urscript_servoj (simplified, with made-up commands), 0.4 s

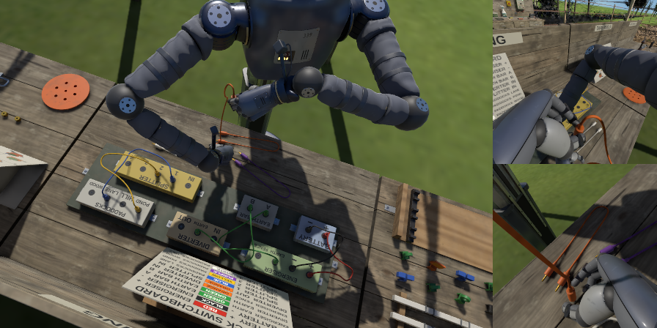R joints 67 59 -121 108 106 -54 -35, 199 -249 36, -67 -27 -69, 0 93 -36, 16, tips 15 25 125, 15 69 126, 6 44 74, -10 40 66, -22 39 59. L joints 82 7 -76 116 83 -51 64, 254 -207 400, -58 -34 -74, -50 87 0, 3, tips 15 -33 124, 16 -57 125, 7 -45 63, -10 -43 56, -22 -42 51. Torso joints 854. Base. Camera 765 -330 1081, -41 16 -90, 19 98 9
right: servoj([1.1728, 1.0264, -2.1186, 1.8918, 1.8541, -0.9388, -0.6179])
right: rq_move(211)
right: set_thumb([0.015, 0.025, 0.125])
right: set_index([0.015, 0.069, 0.126])
right: set_middle([0.006, 0.044, 0.074])
right: set_ring([-0.010, 0.040, 0.066])
right: set_little([-0.022, 0.039, 0.059])
left: servoj([1.4348, 0.1240, -1.3285, 2.0221, 1.4423, -0.8942, 1.1089])
left: rq_move(248)
left: set_thumb([0.015, -0.033, 0.124])
left: set_index([0.016, -0.057, 0.125])
left: set_middle([0.007, -0.045, 0.063])
left: set_ring([-0.010, -0.043, 0.056])
left: set_little([-0.022, -0.042, 0.051])
set_torso([0.854])
set_base([0.000, 0.000, 0.0000])

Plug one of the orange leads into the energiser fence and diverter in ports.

right: servoj([1.1739, 1.0281, -2.1193, 1.8929, 1.8546, -0.9387, -0.6193])
right: rq_move(233)
right: set_thumb([0.015, 0.031, 0.125])
right: set_index([0.015, 0.063, 0.126])
right: set_little([-0.021, 0.039, 0.060])
left: servoj([1.4350, 0.1246, -1.3278, 2.0221, 1.4431, -0.8943, 1.1085])
left: rq_move(255)
left: set_thumb([0.019, -0.056, 0.116])
left: set_index([0.020, -0.035, 0.116])
left: set_ring([-0.011, -0.043, 0.056])
left: set_little([-0.021, -0.041, 0.052])
